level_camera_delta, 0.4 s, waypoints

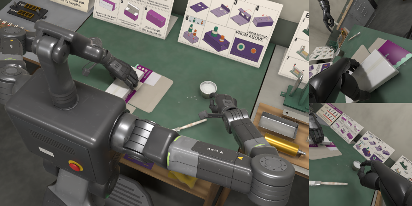R 240 1028 713, -10 97 23, 7 -23 97, 0, tips 32 78 95, 29 110 121, 5 40 64, -10 38 59, -22 37 54. L -122 1141 945, 14 96 23, -86 0 52, 79, tips 15 -2 125, 22 -95 126, 4 -96 126, -12 -96 122, -28 -93 108. Base. Camera 1976, 1 81 59, 100 -1 0

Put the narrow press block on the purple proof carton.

R500500500t500500501i500500500m500500500r500500500l500500500 L500505499500500500485t501460495i499524500m500510500r500507501 B500500500
